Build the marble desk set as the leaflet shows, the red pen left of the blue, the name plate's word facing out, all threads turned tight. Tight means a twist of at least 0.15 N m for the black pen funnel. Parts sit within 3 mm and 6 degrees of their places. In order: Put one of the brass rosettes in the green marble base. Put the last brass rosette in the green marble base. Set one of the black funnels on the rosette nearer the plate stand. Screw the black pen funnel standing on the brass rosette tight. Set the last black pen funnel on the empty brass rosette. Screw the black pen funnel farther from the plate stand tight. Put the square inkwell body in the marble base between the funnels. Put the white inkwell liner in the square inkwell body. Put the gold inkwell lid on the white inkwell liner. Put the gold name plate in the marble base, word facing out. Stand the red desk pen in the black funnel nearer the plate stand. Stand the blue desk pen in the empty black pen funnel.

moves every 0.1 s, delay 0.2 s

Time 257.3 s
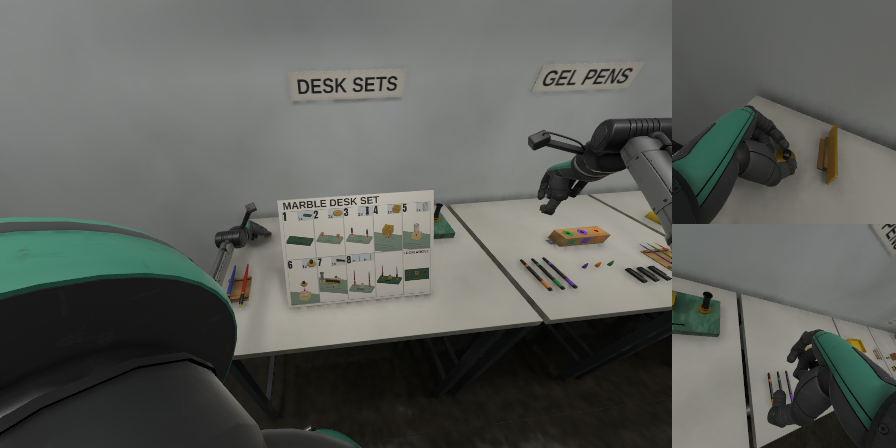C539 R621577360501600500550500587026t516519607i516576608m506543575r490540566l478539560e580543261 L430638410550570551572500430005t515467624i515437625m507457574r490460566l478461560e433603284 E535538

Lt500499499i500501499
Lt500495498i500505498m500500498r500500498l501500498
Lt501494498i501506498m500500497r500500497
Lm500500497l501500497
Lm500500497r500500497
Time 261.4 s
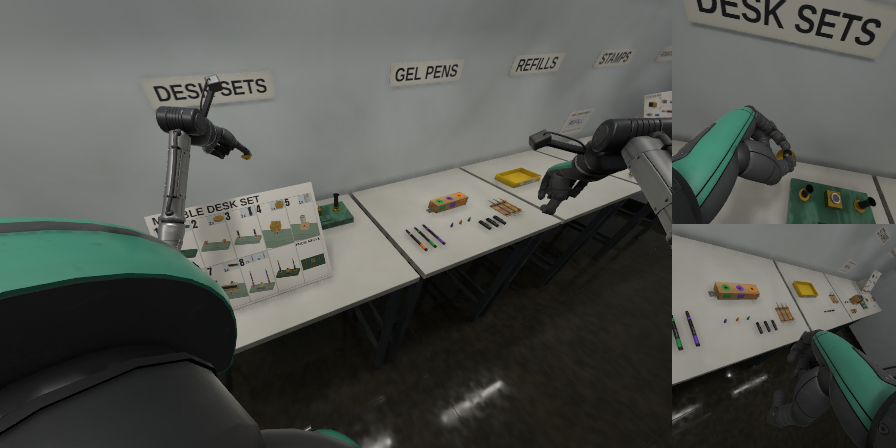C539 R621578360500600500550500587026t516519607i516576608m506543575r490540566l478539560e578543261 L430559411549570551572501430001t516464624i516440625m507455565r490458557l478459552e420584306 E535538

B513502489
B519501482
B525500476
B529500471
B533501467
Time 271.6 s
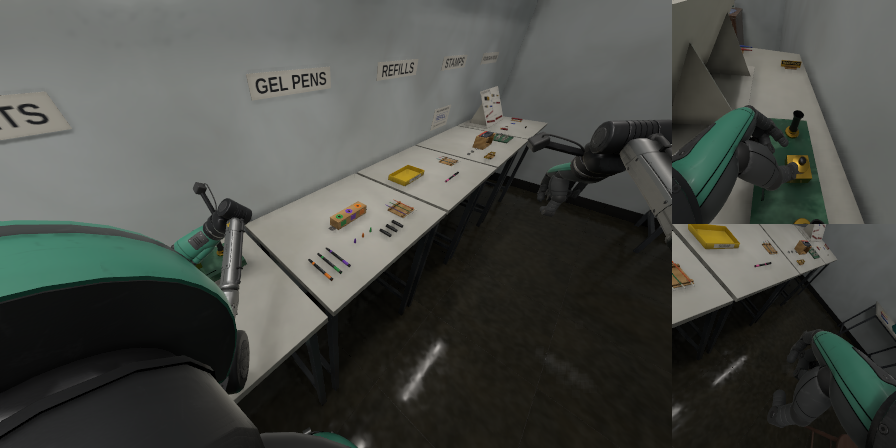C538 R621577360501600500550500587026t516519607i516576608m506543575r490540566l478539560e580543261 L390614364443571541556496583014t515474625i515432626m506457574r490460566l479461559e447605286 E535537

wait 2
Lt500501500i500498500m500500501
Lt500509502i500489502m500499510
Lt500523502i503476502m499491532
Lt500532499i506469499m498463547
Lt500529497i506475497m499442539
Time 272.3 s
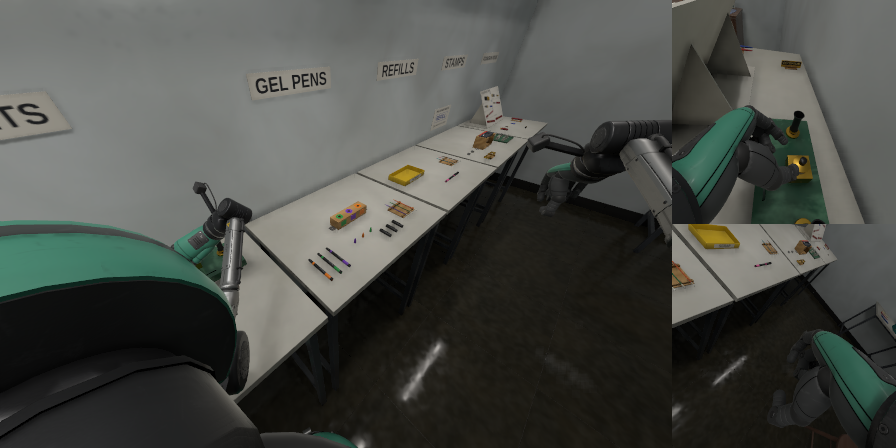C538 R621577360501600500550500587026t516519607i516576608m506543575r490540566l478539560e580543261 L390614364443571541556496583023t515478626i515425627m506457580r490460566l479461560e447605286 E535537

Li506485496m501448518
Lt500508498m502472502
Li502497499m502489499
hold
hold
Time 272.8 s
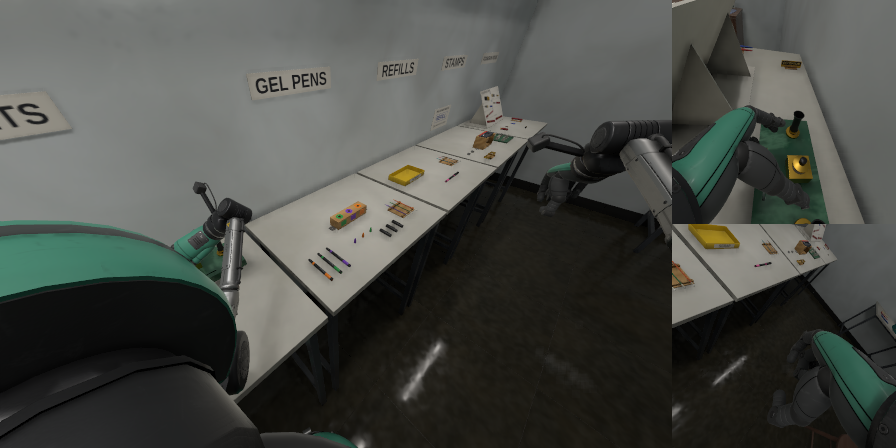C538 R621577360501600500550500587026t516519607i516576608m506543575r490540566l478539560e580543261 L390614364443571541556496583096t515511623i523398625m506397625r490460566l479461560e447605286 E535537

L503486500m500499500
L506470499500501501500e511498507
L509455499500502502500e512497511
L512447498500503503500e515495515
L512443494e513493516
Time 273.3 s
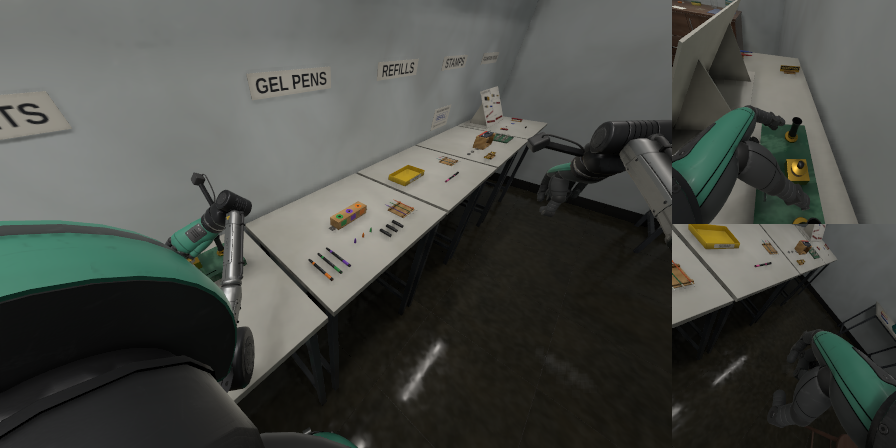C538 R621577360501600500550500587026t516519607i516576608m506543575r490540566l478539560e580543261 L392606363443571542557497582096t515512623i523396625m507394625r490460566l479461560e449605288 E535537

L512443490500501502500e516491518
L512444483e518490518
L512447477e529488518
L512455469501498499500e533487515
L511465465501497497500e532488511
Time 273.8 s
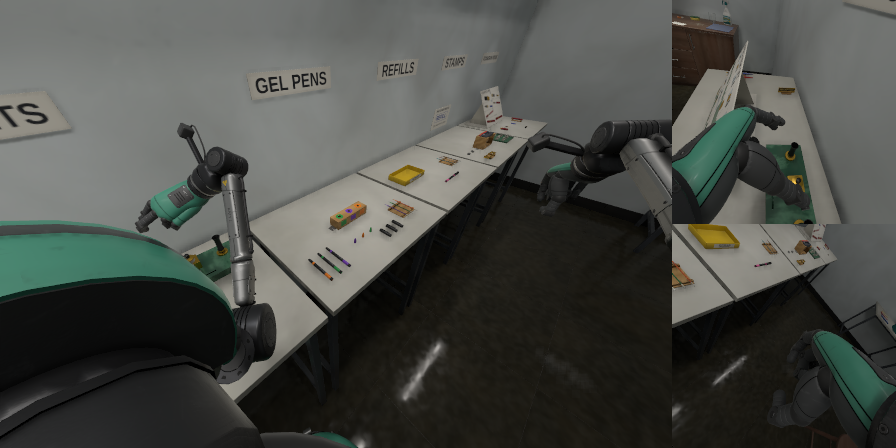C538 R621577360501600500550500587026t516519607i516576608m506543575r490540566l478539560e580543261 L398575358442569544559499581096t515512623i523396625m507394625r490460566l479461560e457601297 E535537

L509475470500497498500e522490507
L506484478499497498500e516492504
L502493488e510496502
hold
hold
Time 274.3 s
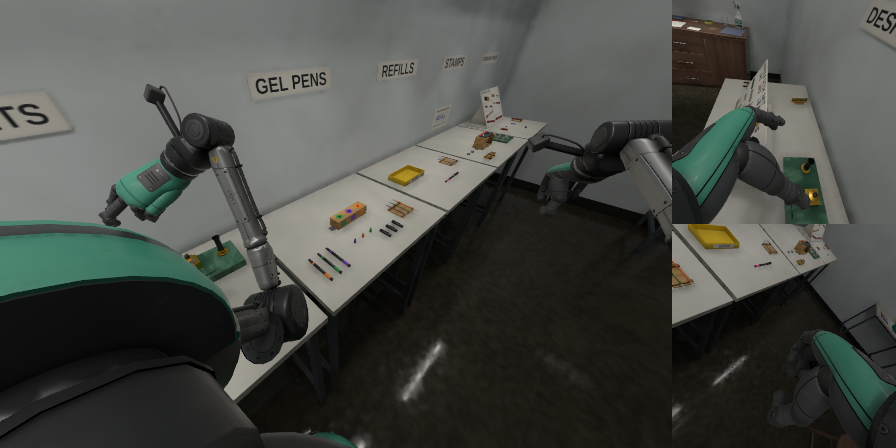C538 R621577360501600500550500587026t516519607i516576608m506543575r490540566l478539560e580543261 L403560343444572542556496583096t515512623i523396625m507394625r490460566l479461560e471595302 E535537

hold
hold
B497500502
B491500505
B485500508
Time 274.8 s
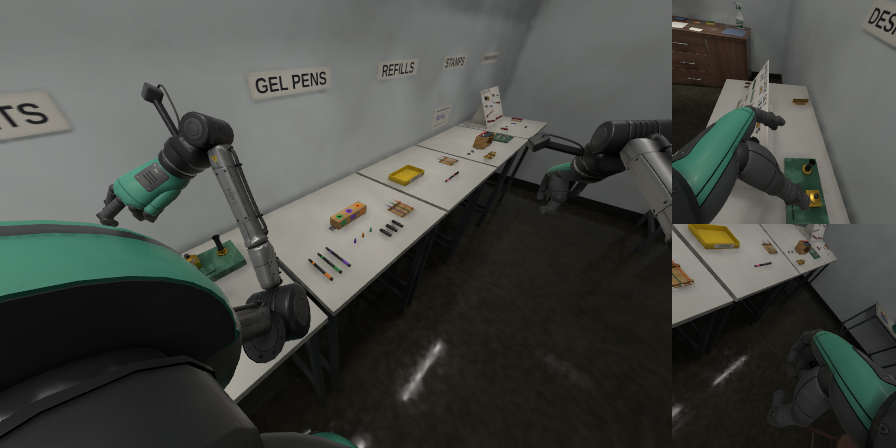C538 R621577360501600500550500587026t516519607i516576608m506543575r490540566l478539560e580543261 L403560342443572541555496583096t515512623i523396625m507394625r490460566l479461560e472594302 E535537

B479500511
B472499515
B466499519
B461499522
B457499524
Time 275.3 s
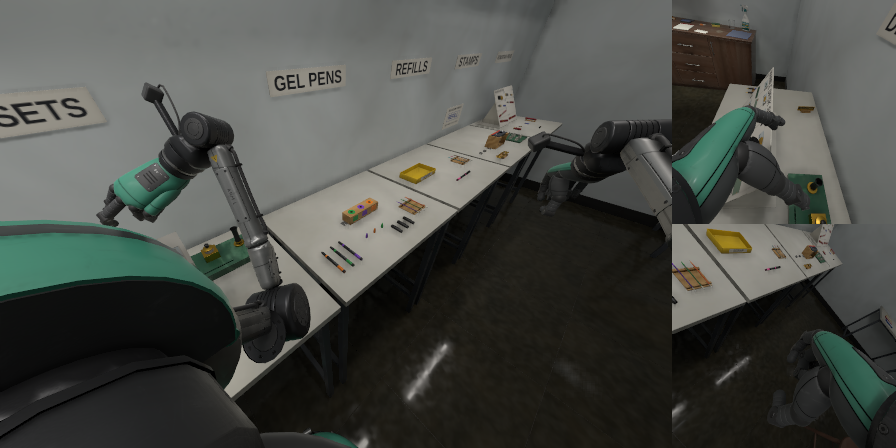C539 R621578360500600499550500587026t516519607i516576608m506543575r490540566l478539560e581543261 L403560342443572541555496583096t515512623i523396625m507394625r490460566l479461560e474594303 E535537

B452499527
B447499529
B442498532
B438498534
B436498536
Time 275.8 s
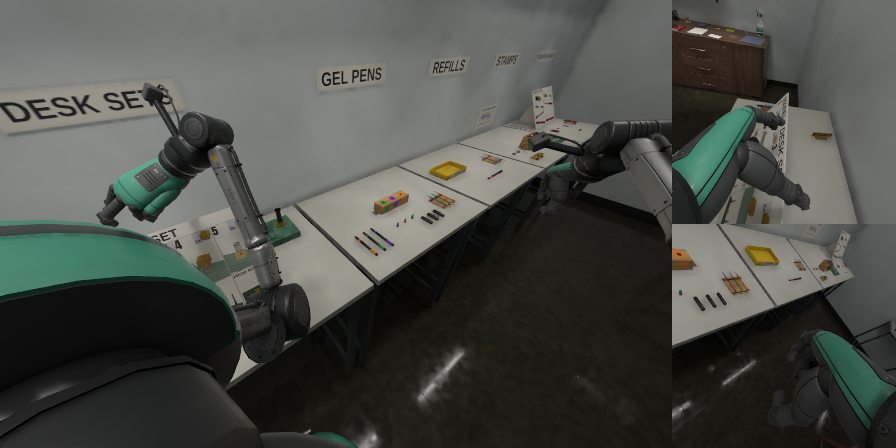C539 R621578360500600499550500587026t516519607i516576608m506543575r490540566l478539560e582543262 L403560342443572541555496583096t515512623i523396625m507394625r490460566l479461560e475594304 E535537

B433497537
B431497538
B429497539
B428497540
B427497541
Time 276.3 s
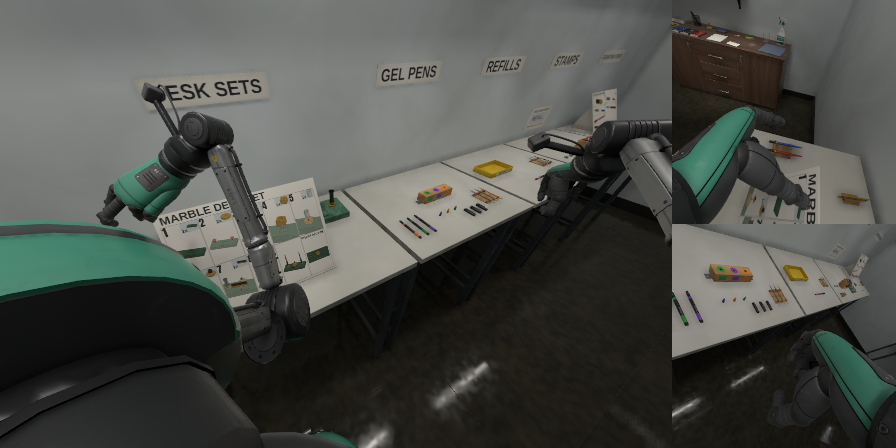C539 R621577360501600500550500587026t516519607i516576608m506543575r490540566l478539560e582543262 L403560342443572541555496583096t515512623i523396625m507394625r490460566l479461560e476594305 E535537

B427498540
B428498540
B429497540
B430497539
B432497537
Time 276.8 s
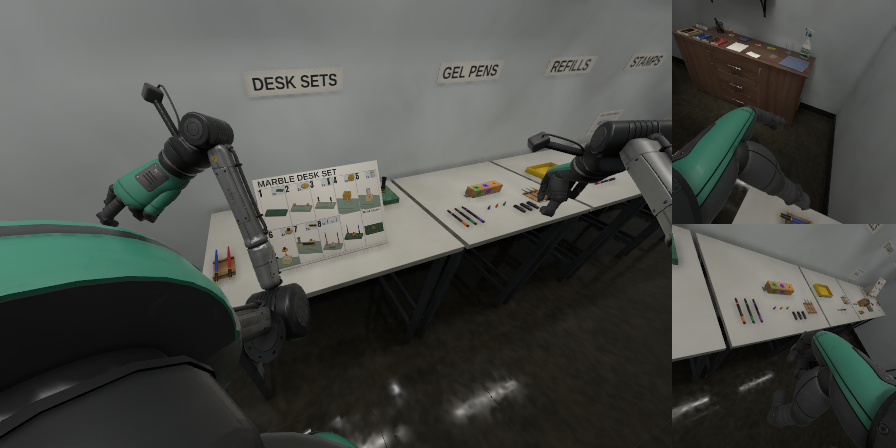C538 R621577360501600500550500587026t516519607i516576608m506543575r490540566l478539560e583543263 L403560342443572541555496583096t515512623i523396625m507394625r490460566l479461560e476594306 E535537

B435498536
B438498535
B441498532
B445498530
B450499528
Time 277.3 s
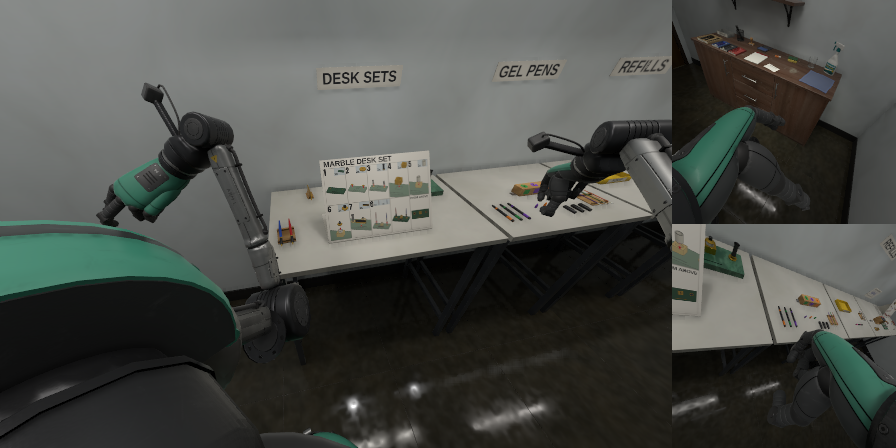C538 R621577360501600500550500587026t516519607i516576608m506543575r490540566l478539560e582543263 L403560342444572541555496583096t515512623i523396625m507394625r490460566l479461560e476594306 E535537

B455499525
B460499522
B465499519
B471500516
B477500513
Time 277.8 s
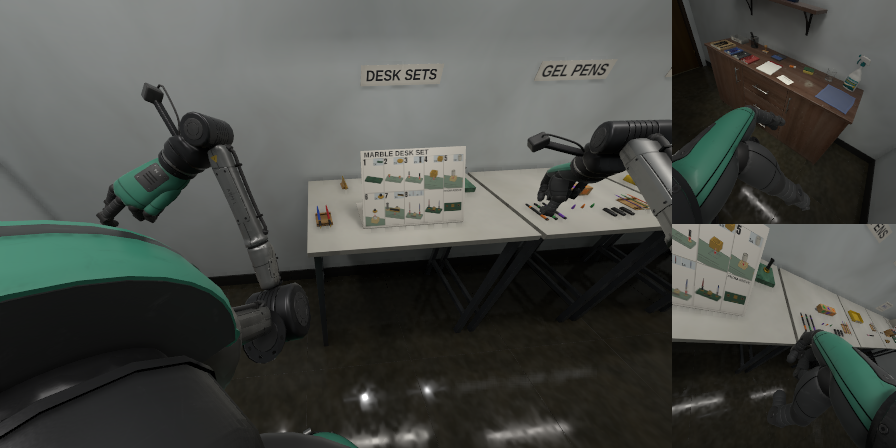C538 R621577360501600500550500587026t516519607i516576608m506543575r490540566l478539560e581543262 L403560343444572541555496583096t515512623i523396625m507394625r490460566l479461560e474594305 E535537

B483500510
B489500506
hold
B500502499
B502507495
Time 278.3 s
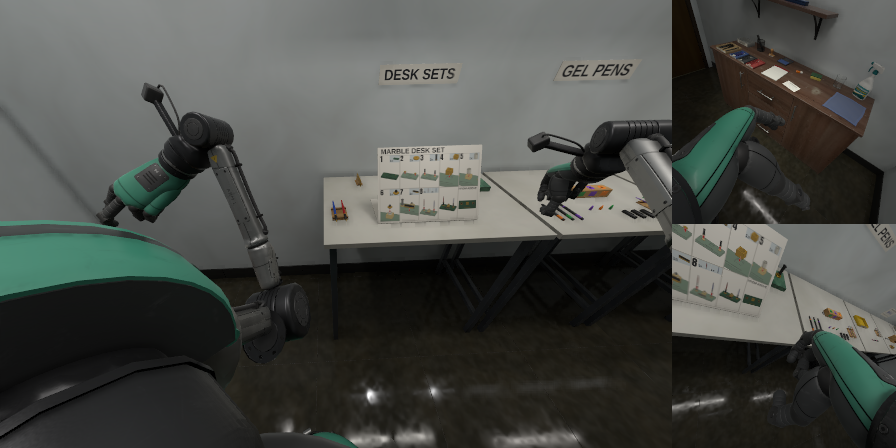C538 R621577360501600500550500587026t516519607i516576608m506543575r490540566l478539560e580543261 L403560343444572541555496583096t515512623i523396625m507394625r490460566l479461560e473594303 E535537

B502513491
L497501501500500500500 B502519487
B503525484
B504530481
B504534477
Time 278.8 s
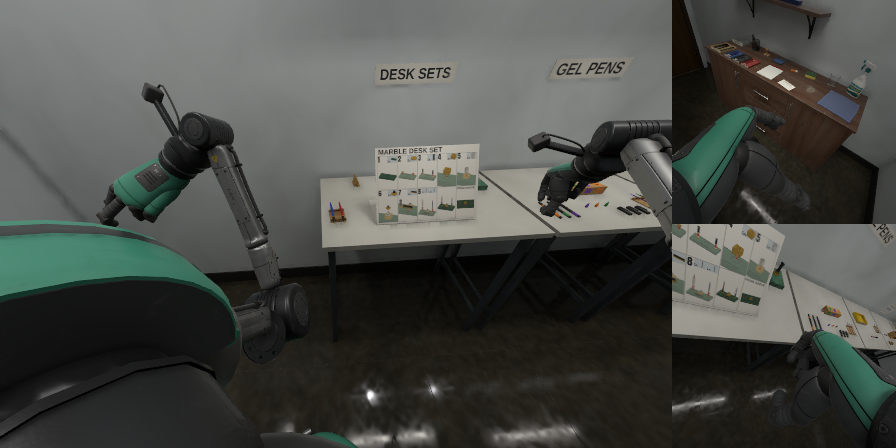C538 R621578360500600500550500587026t516519607i516576608m506543575r490540566l478539560e580543261 L403560342443571541555496583096t515512623i523396625m507394625r490460566l479461560e472594302 E535537

B505539474
B507544471
B508547468
B508551466
B508554464
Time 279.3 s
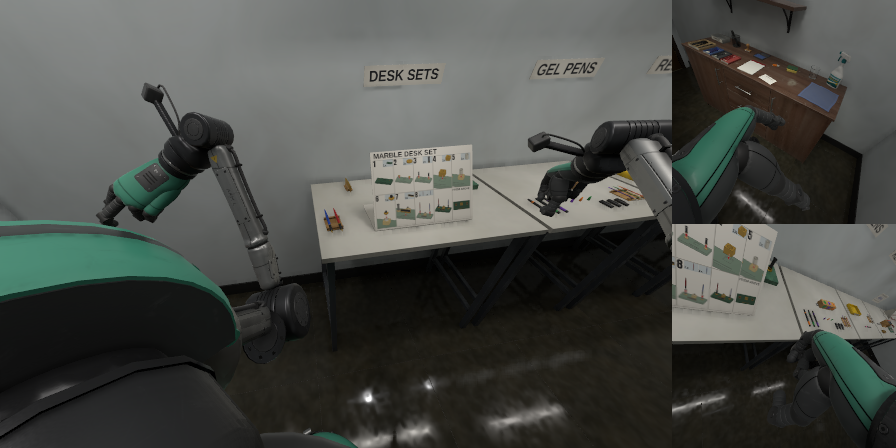C538 R621577360500600500550500587026t516519607i516576608m506543575r490540566l478539560e581543261 L403560343443571541555496583096t515512623i523396625m507394625r490460566l479461560e473594301 E535537

L500500501 B508557462
B509559460
B510561459
B510562459
B510563458
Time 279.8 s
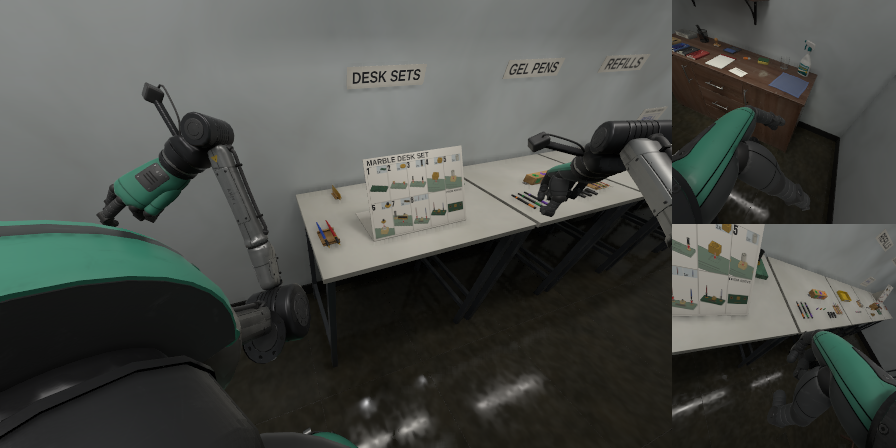C538 R621577360501600500550500587026t516519607i516576608m506543575r490540566l478539560e582543260 L403560343443571541555496583096t515512623i523396625m507394625r490460566l479461560e474594300 E535537

B510563458
B510563458
B509562459
B509561459
B509559461
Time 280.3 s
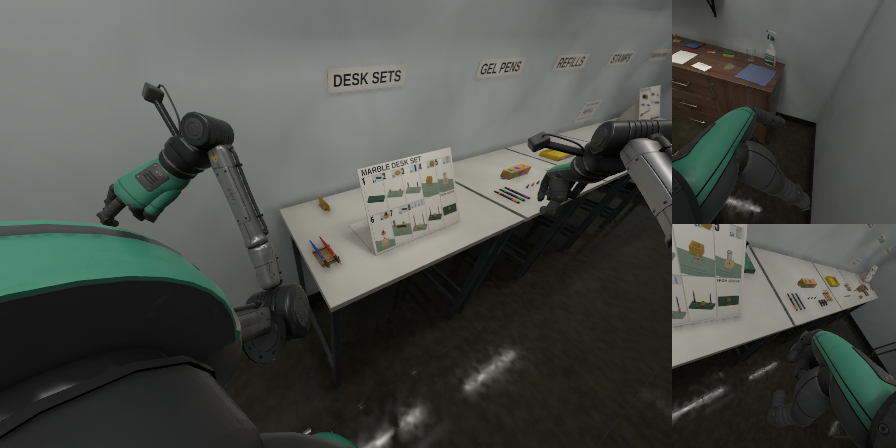C538 R621577360501600500550500587026t516519607i516576608m506543575r490540566l478539560e582543260 L403560343443571541555496583096t515512623i523396625m507394625r490460566l479461560e474594300 E535537

B509556462
B508553464
B508551466
B507547469
B506543471
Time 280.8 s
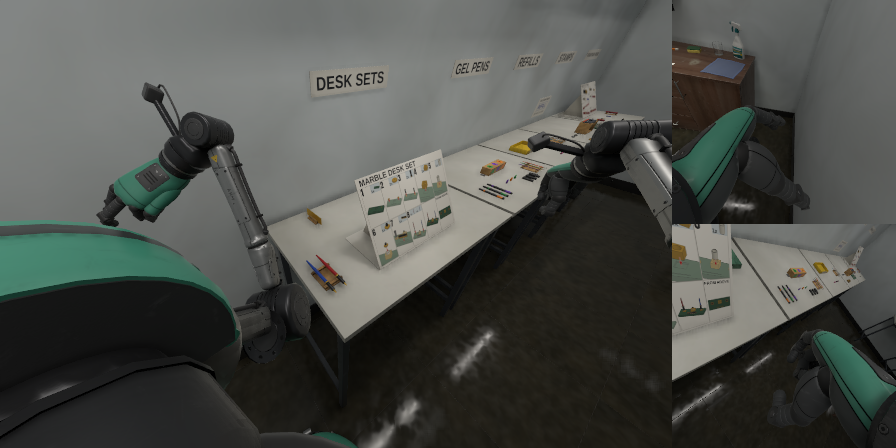C539 R621577360501600500550500587026t516519607i516576608m506543575r490540566l478539560e582543260 L403560342443571541555496583096t515512623i523396625m507394625r490460566l479461560e474594300 E535537

B505539474
B505534478
B504528481
B503523484
B502518488
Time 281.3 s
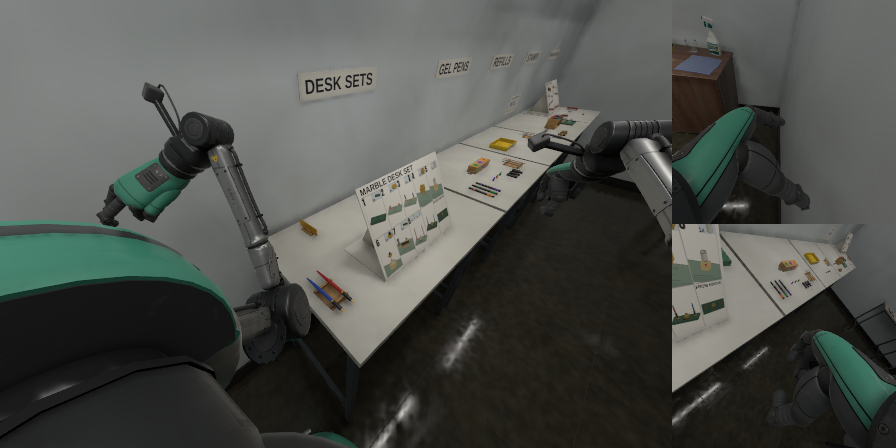C539 R621577360501600500550500587026t516519607i516576608m506543575r490540566l478539560e581543260 L403561342443571541555496583096t515512623i523396625m507394625r490460566l479461560e473594301 E535537

B502513492
B501507495
hold
hold
hold
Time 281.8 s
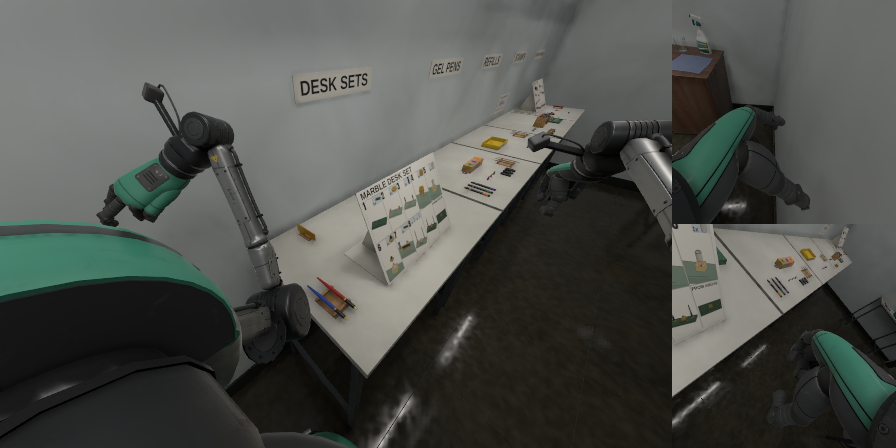C539 R621577360501600500550500587026t516519607i516576608m506543575r490540566l478539560e580543260 L403561342443571541555496583096t515512623i523396625m507394625r490460566l479461560e473594302 E535537

hold
hold
hold
hold
hold
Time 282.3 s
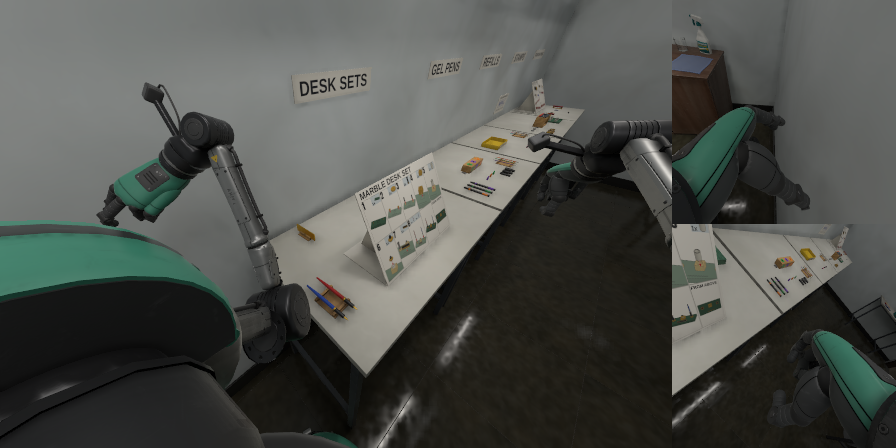C538 R621577360501600500550500587026t516519607i516576608m506543575r490540566l478539560e580543261 L403560342443571541555496583096t515512623i523396625m507394625r490460566l479461560e472594302 E535537

hold
L506501507497506501500t500496501i500505500m500505500
L512503517495513502500t500490501i500511500m500511500
L517505524493519504500t500489501i500510500m500512500
L521505528491524505500t500487500i500506499m500512500
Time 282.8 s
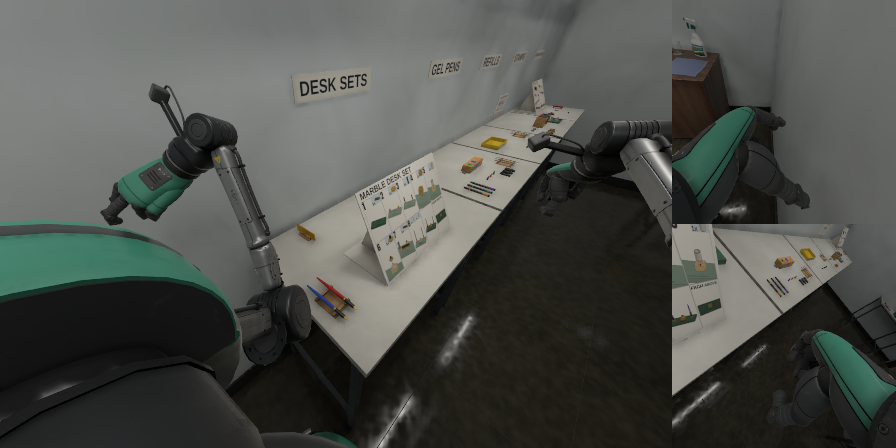C538 R621577360501600500550500587026t516519607i516576608m506543575r490540566l478539560e580543261 L405561345445572543561499580096t515510624i523400626m507396625r490460566l479461560e473595302 E535537

L523505530490525504500t500488500i500507499m500512500
L523505531490525504500t500488500i500511500m500512500
L523505532490526505500t500487500i500511500m500512500e499504494
L522506532490526505500t500489500i500512500m500512500e497504495
L522506531490526504500t500490500i500512500m500512500e498502498
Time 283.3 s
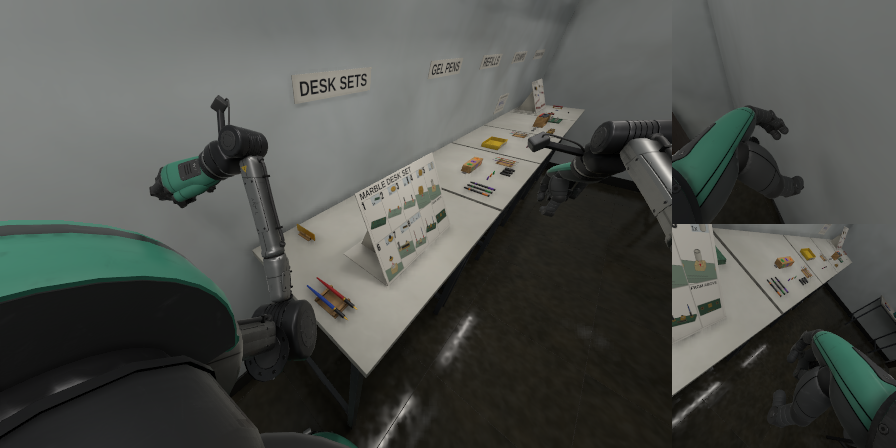C538 R621577360501600500550500587026t516519607i516576608m506543575r490540566l478539560e580543261 L417564361460577551588516544059t515490624i523416625m507416625r490460566l479461560e475597297 E535537

L522505531490526504500t500491500i500512500m500512500e496501501
L522505531490525505500t500491500i500511500m500507500e484502503
L522507530490525505500t500492500i500506500m500505500e472503506
L522509529489525504500t500497500i500504500m500504500e470502507
L522510528489525504500t500501500m500501500e469499509
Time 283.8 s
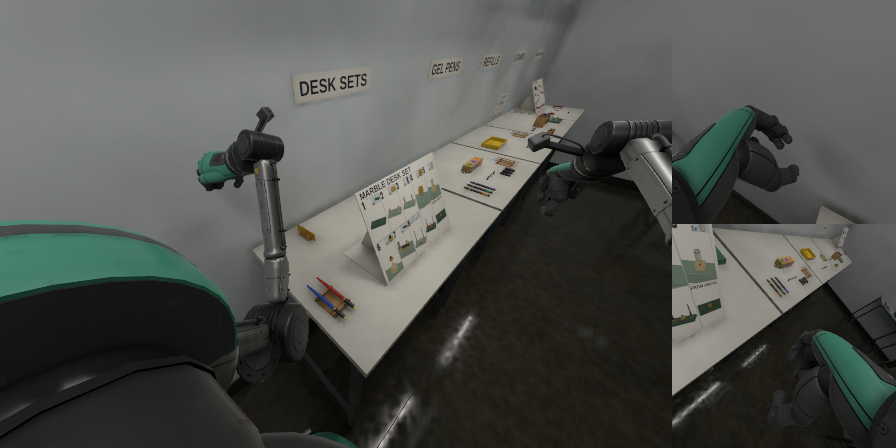C538 R621577360501600500550500587026t516519607i516576608m506543575r490540566l478539560e580543261 L430567379477584550596529495027t515475625i523433626m507433625r490460566l479461560e472599296 E535537

L522510527488525505500t500496499i500504499m500503499r500500499l500500499e477497509
L522512526488525505500t500498500i500501500m500501500r500499500l500499500e494495509
L522513525488524505500t500496499i500501499m500502499r500500499l500500499e502495509
L522513524488524506500t500499500i500498500m500499500r500500501l500500501
L522515522488524506500
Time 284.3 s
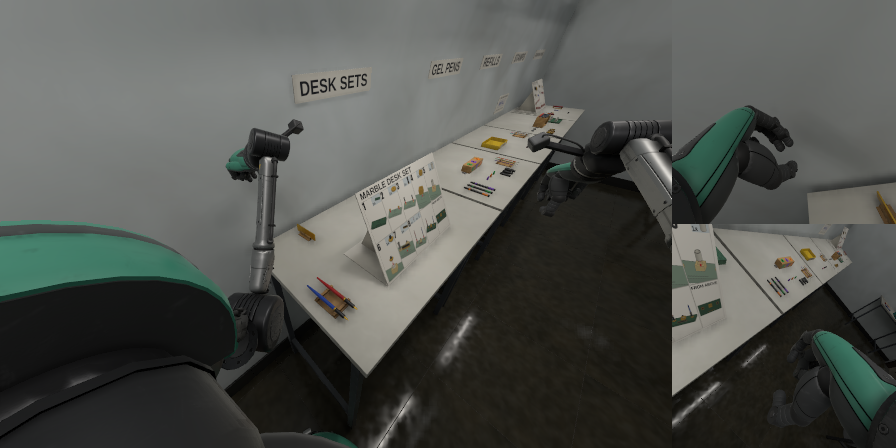C538 R621577360501600500550500587026t516519607i516576608m506543575r490540566l478539560e580543261 L443574393490592537579530446019t515471624i523437625m507436625r490460566l479461559e460597301 E535537

L521517521488524506500t500501501m500499501
L520519519488525505500
L518521518489525505500r500500499
L518524516491525504500
L517526514492526503500
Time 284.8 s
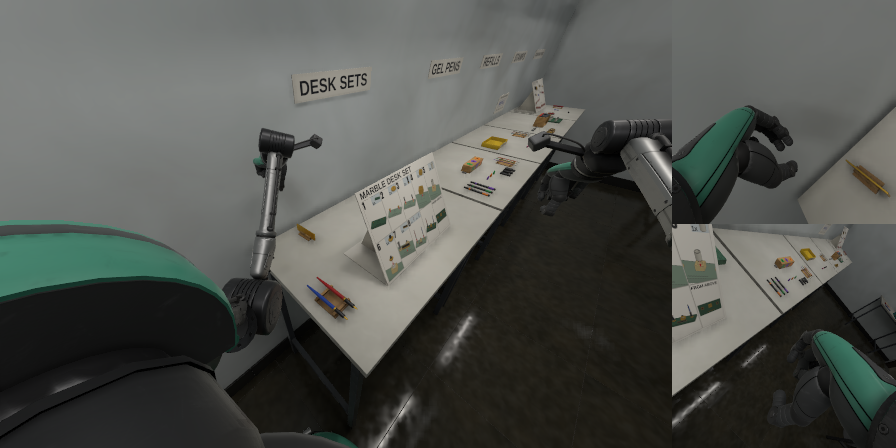C538 R621577360501600500550500587026t516519607i516576608m506543575r490540566l478539560e580543261 L455584404492598518542520412021t515471625i523436625m507435626r490460567l478461560e459594306 E535537

L515528512493527502500
L513530510494527500500
L511533508494527499500
L510535506495527499500
L509535505496527498500
